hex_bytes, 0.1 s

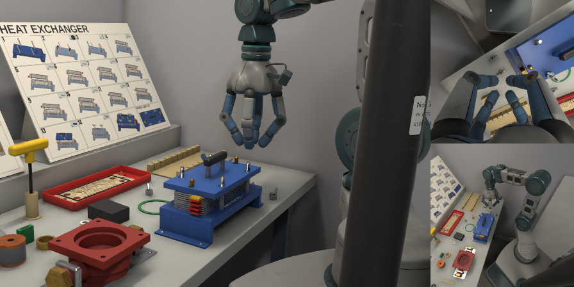R 87 248 978, 2 100 -3, -97 2 24, 27, tips 0 -23 157, 23 0 157, 0 23 157, -23 0 157. Base. Camera 369, 1 26 97, 100 -5 0

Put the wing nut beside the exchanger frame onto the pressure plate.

7F07F48757F87DD5F6D52800800800800800800800800800800800800800800800
